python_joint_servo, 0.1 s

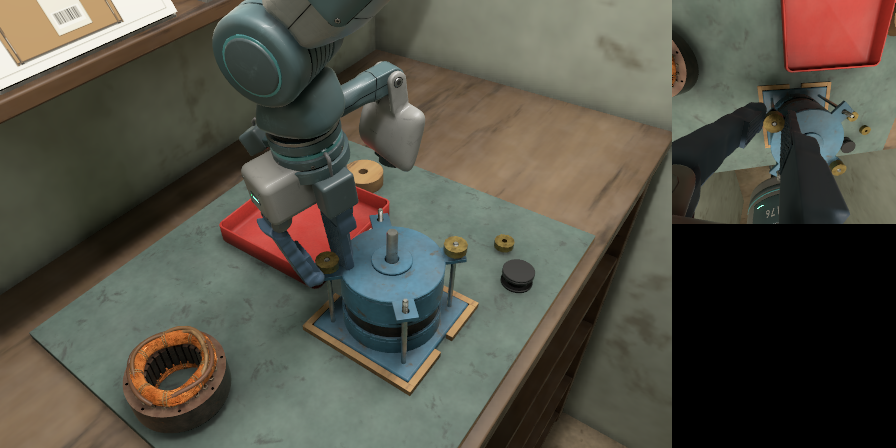R joints 20 37 96 -10 50 -152, 554 -222 121, -8 -10 -99, -65 -75 13, 24. Torso joints 248. Camera 412 180 545, 25 -71 -66, -96 -28 -6
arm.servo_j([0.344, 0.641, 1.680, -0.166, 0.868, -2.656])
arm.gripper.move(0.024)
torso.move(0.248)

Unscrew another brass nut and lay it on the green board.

arm.servo_j([0.338, 0.630, 1.703, -0.195, 0.821, -2.941])
arm.gripper.move(0.000)
